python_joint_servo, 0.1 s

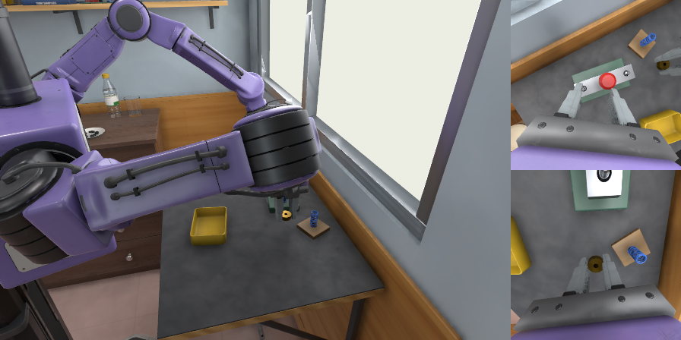R joints 108 29 57 93 84 78 -39, 524 -125 63, 0 0 -100, 95 -30 0, 26. L joints 134 -5 16 83 20 -41 142, 606 52 134, 22 -30 -93, -82 -58 0, 48. Torso joints 716. Base. Camera 143 -639 558, 43 75 -50, 86 -50 -2
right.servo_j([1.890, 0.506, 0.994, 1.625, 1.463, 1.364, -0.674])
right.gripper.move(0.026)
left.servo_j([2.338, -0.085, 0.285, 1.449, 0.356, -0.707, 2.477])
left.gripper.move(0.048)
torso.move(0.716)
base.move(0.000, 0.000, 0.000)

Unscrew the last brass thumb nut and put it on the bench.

right.servo_j([1.870, 0.606, 0.967, 1.720, 1.400, 1.323, -0.086])
right.gripper.move(0.015)
left.servo_j([2.344, -0.151, 0.306, 1.398, 0.381, -0.743, 2.547])
